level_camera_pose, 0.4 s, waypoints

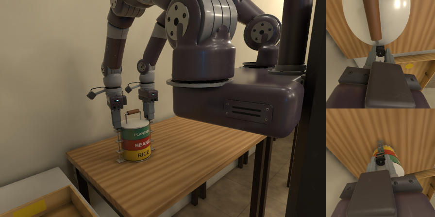R -74 270 891, 0 100 0, 56 0 -83, 27. L -201 269 786, -1 100 1, 39 1 -92, 27. Base. Camera 444, -1 26 97, 100 3 0
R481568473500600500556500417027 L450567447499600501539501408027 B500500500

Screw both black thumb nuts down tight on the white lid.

R481564473500600500556500417042 L450564446499600501538501408042
